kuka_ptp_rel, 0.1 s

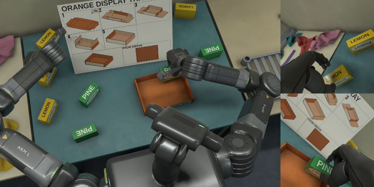R joints 66 45 -49 132 47 -102 62, 447 -160 882, -1 0 -100, 100 6 -1, 17, tips 15 25 124, 15 68 125, 6 45 63, -10 43 56, -22 42 51. L joints 117 45 -116 96 66 -87 109, 574 329 871, 0 0 -100, -53 -85 0, 49, tips 15 -15 124, 24 -78 125, 6 -79 125, -10 -40 66, -21 -39 60. Torso joints 192. Base. Camera -30 90 1939, 36 -9 -93, -24 -97 1

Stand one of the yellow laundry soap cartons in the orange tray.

R: PTP_REL {A1 -1.39, A2 0.35, A3 -0.62, A4 -0.23, A5 -1.50, A6 1.40, A7 -0.16}
R: GRIP(1.8)
L: PTP_REL {A1 -1.06, A2 -0.06, A3 -0.15, A4 -0.16, A5 -0.77, A6 0.66, A7 0.58}
L: GRIP(35.3)
L: SET_thumb({thumb_x 0.0, thumb_y -2.4, thumb_z 0.0})
L: SET_index({index_x 0.0, index_y 2.5, index_z 0.0})
L: SET_middle({middle_x 0.0, middle_y 2.6, middle_z 0.0})
